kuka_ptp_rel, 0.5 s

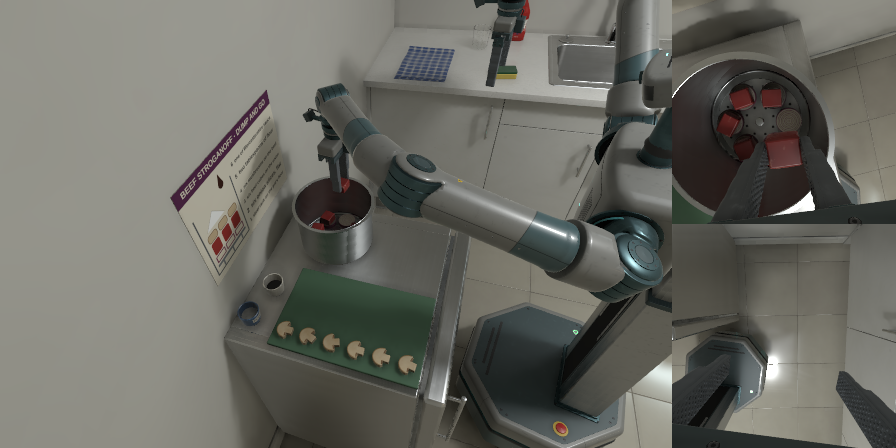R joints -15 131 39 109 -47 92 -140, 450 -356 343, 0 0 -100, 0 -100 0, 128. L joints 113 17 -109 61 -65 90 43, 739 132 193, 0 0 -100, 3 -100 0, 39. Torso joints 622. Base. Camera 282 869 939, 38 -57 -73, -88 -48 -9

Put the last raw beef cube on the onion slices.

R: PTP_REL {A1 0.06, A2 -0.04, A3 0.00, A4 0.02, A5 0.00, A6 0.03, A7 0.00}
L: PTP_REL {A1 -6.23, A2 0.76, A3 -3.05, A4 5.00, A5 -3.48, A6 -8.88, A7 3.26}
L: GRIP(37.5)
